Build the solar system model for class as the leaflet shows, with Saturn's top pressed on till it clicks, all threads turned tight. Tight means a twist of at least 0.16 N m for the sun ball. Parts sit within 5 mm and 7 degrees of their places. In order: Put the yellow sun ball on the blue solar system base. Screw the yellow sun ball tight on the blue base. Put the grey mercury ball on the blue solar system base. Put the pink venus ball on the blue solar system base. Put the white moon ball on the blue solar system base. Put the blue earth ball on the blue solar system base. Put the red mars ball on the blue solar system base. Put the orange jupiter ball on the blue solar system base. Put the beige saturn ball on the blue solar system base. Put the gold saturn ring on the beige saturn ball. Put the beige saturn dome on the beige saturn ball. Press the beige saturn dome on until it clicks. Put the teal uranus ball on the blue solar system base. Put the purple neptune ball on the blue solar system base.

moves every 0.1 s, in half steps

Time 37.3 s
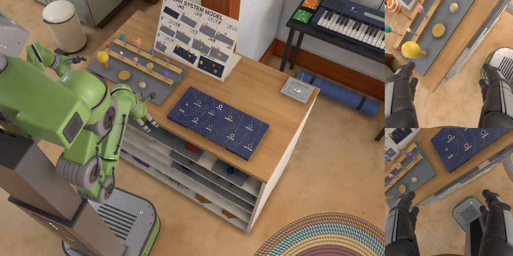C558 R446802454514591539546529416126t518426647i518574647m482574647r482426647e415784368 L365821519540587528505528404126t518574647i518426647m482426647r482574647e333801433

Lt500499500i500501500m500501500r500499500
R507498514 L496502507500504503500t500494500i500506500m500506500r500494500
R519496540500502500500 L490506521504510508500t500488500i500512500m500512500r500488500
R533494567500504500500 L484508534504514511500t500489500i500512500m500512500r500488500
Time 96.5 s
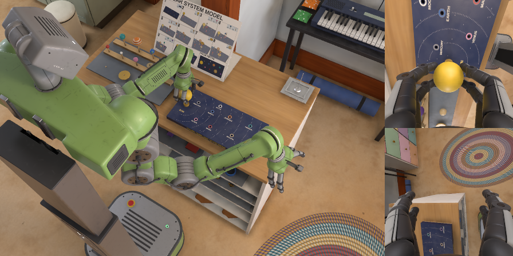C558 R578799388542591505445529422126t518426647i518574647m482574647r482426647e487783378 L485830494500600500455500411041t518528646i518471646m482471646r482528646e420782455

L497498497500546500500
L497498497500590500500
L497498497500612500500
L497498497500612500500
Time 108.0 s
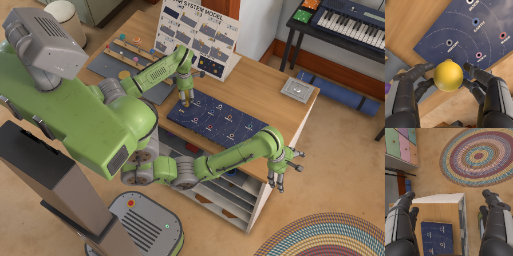C558 R578799388542591505445529422126t518426647i518574647m482574647r482426647e487782378 L485830494500600500522500402055t519535646i518464647m482464646r482535646e419773454

hold
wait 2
L498488499
L498474499
L496454499501496498500
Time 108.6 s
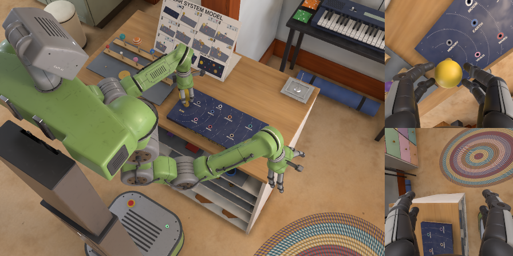C558 R578799388542591505445529422126t518426647i518574647m482574647r482426647e487782378 L485827494500600500522500402055t519535646i518464647m482464646r482535646e419772454

L490442502501488498500
L472440518501464498500
L449446536501438496500
L437462544502424494500
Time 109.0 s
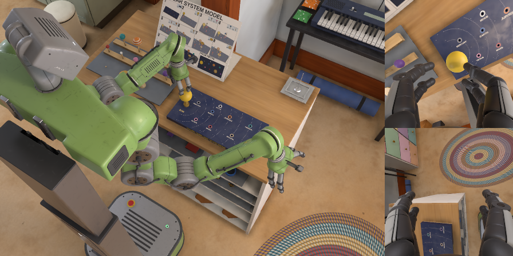C558 R578799388541591505445529422126t518426647i518574647m482574647r482426647e487782378 L480816498502600502545500411055t519535646i518464647m482464646r482535646e415770455

L436476545502420494500
L437486544501420493500
L438490542501420493500
L442492540501420493500
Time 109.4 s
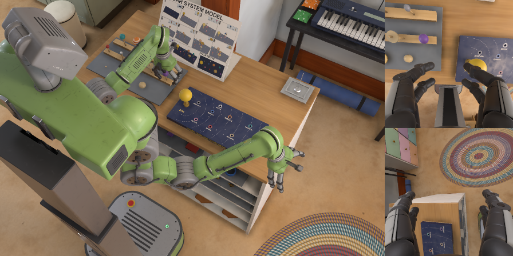C558 R578799389542591505445529422126t518426647i518574647m482574647r482426647e487782378 L467812507506600505586497450055t519535646i518464647m482464646r482535646e408773456

L445494537502420491500
L445496537501420490500
L445496537501420490500
L445498537501422490500
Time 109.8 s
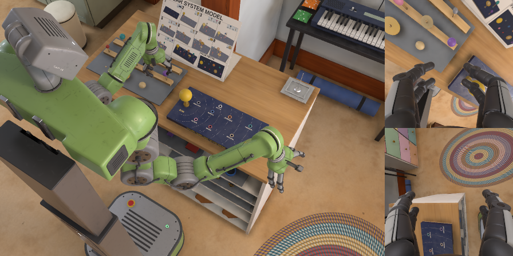C558 R578799388542591505445529422126t518426647i518574647m482574647r482426647e487782378 L455811516509599511599489513055t519535646i518464647m482464646r482535646e402778456

L446498536499422489500
L448498537500422487500
L448500537500420487500
L446502536500420487500
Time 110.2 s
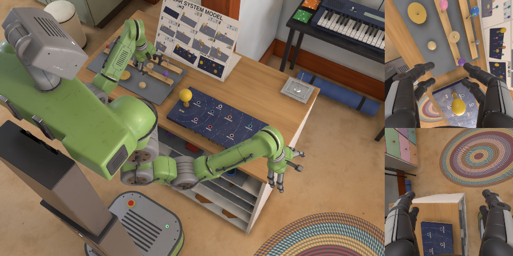C558 R578799388542591505445529422126t518426647i518574647m482574647r482426647e487782378 L444811524511598516575481564055t519535646i518464647m482464646r482535646e397782457

L445500537499422486500
L444500539500422484500
L442502540500422484500
L442504540500422484500
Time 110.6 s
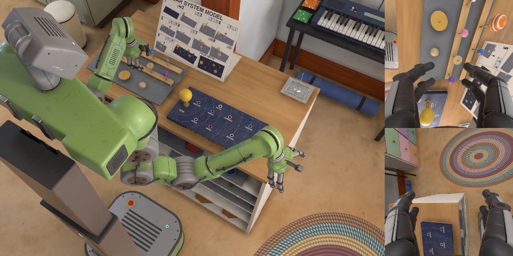C558 R578799388542591505445529422126t518426647i518574647m482574647r482426647e487782378 L433812533511597522527476593055t519535646i518464647m482464646r482535646e393785458

L440504543500422484500
L436506545501420483500
L432508547501422483500
L429508550502434486500
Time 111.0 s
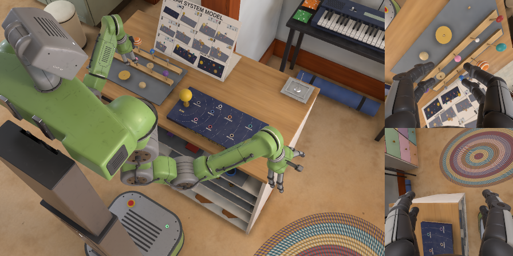C558 R578799388542591505445529422126t518426647i518574647m482574647r482426647e487782378 L420813543509596528470476592055t519535646i518464647m482464646r482535646e389787460

L429508550503448490500
L440508543502464494500
L454508532501480498500
L473504516
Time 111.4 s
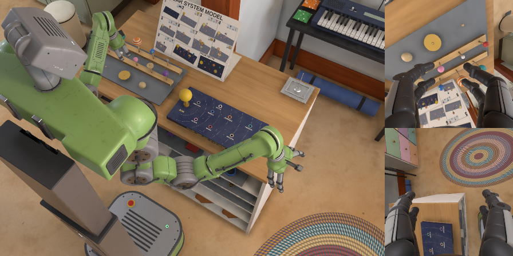C558 R578799389542591505445529422126t518426647i518574647m482574647r482426647e487782378 L408815551506595530449477583055t519535646i518464647m482464646r482535646e386787464

L489500504
hold
hold
hold
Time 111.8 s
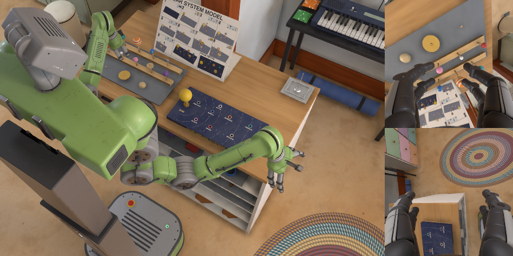C558 R578799388542591505445529422126t518426647i518574647m482574647r482426647e487782378 L408815551505595531449476583055t519535646i518464647m482464646r482535646e385787464

hold
B503497496
B512489485
B524478471
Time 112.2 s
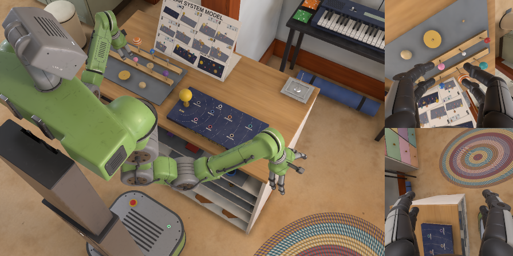C558 R580797385543590503443530423126t518426647i518574647m482574647r482426647e489782377 L415815552507595531452476584055t519535646i518464647m482464646r482535646e389787465

B533469460
B537465455
B536466456
B528473465
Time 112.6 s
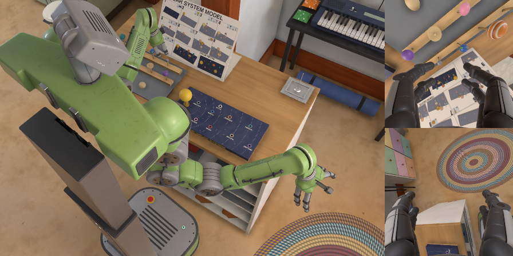C558 R602800368541591498433528431126t518426647i518574647m482574647r482426647e507782372 L459816555509595529463476590055t519535646i518464647m482464646r482535646e418787471

B517484479
hold
hold
hold
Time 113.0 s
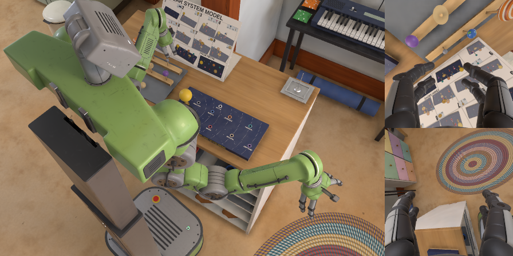C558 R602798364542591497432530433126t518426647i518574647m482574647r482426647e511782370 L463815554511595530464476590055t519535646i518464647m482464646r482535646e426787472

hold
hold
hold
hold
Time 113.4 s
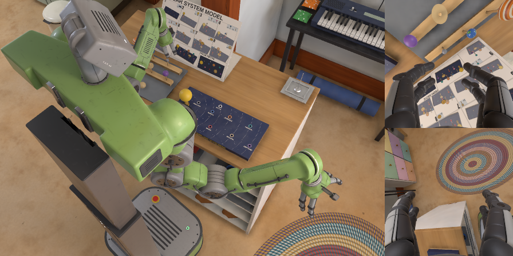C558 R604799365541591497432529433126t518426647i518574647m482574647r482426647e512782370 L465815554510595529465476590055t519535646i518464647m482464646r482535646e427787473

hold
hold
hold
L494516498500504500500t500498500i500503500m500503500r500498500
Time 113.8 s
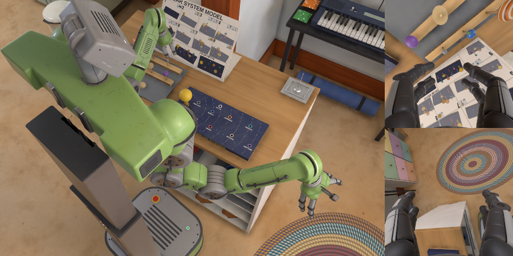C558 R603799364542591497432529433126t518426647i518574647m482574647r482426647e511782370 L464815554511595530465476590055t519535646i518464647m482464646r482535646e427787472

L497536495500506500500t500492500i500509500m500508500r500492500
L495552493498510499500t500489500i500512500m500512500r500488500
L494554495498510499500t500492500i500508499m500508500r500492500
L496544499500508500500t500494499i500511497m500511498r500490498
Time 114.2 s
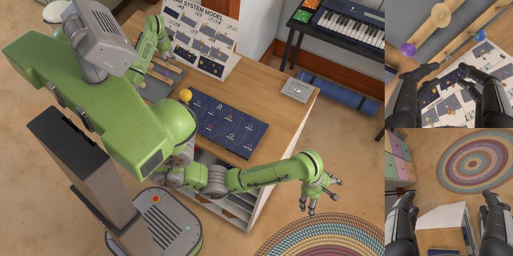C558 R603799365542591497432529433126t518426647i518574647m482574647r482426647e512782370 L463824553513595528470477593036t519526646i518474647m482473646r482526646e425790470

L496530502t500499500i500502500m500501500r500499500
L499516502t500497499i500504499m500505499r500495499
L499508502t500488497i500516495m500516495r500484495
Lt499500500i500501500m500501500r500499500
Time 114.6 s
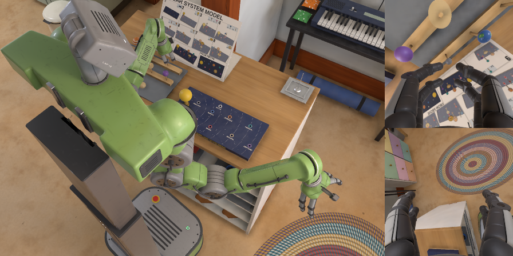C558 R603799364542591497432529433126t518426647i518574647m482574647r482426647e512782370 L463829554513595528472477593016t519518644i518485643m482485644r482515644e424791469

Lt500493498i500511497m500511497r500490497
Lt500506502i500491503m500492503r500508503
hold
Lt500505502i500491503r500508503
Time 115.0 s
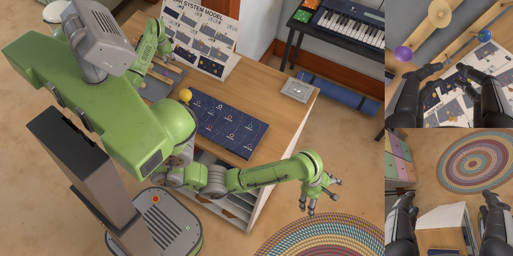C558 R603799364542591497432529433126t518426647i518574647m482574647r482426647e512782370 L463829554513595528472477593026t519522646i518480646m482480646r482520646e424791469

hold
L498500499
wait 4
L498500499
hold
hold
hold
